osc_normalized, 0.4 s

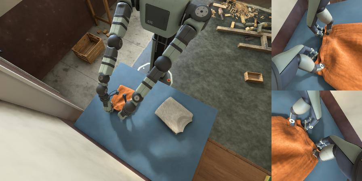R 648 -46 847, -27 3 -96, 89 40 -23, 1, tips 14 41 98, 18 53 104, 3 55 103, -11 56 102. L 637 54 847, -33 0 -94, -87 40 30, 21, tips 13 -23 104, 18 -56 105, 3 -55 105, -10 -56 102. Base. Camera 744 256 1748, -30 -23 -93, -51 86 -5

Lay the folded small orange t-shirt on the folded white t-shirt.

[-0.021, -0.007, 0.005, -0.016, 0.023, 0.043, 1.00, -0.008, -0.062, 0.043, -0.002, 0.034, 0.022, -0.001, 0.013, 0.010, 0.000, -0.021, 0.000, -0.025, 0.013, 0.009, 0.012, 0.025, -0.022, 1.00, 0.026, -0.219, -0.109, -0.006, 0.124, -0.048, 0.007, 0.068, -0.029, 0.000, 0.032, 0.000, 0.000, 0.000, 0.000]
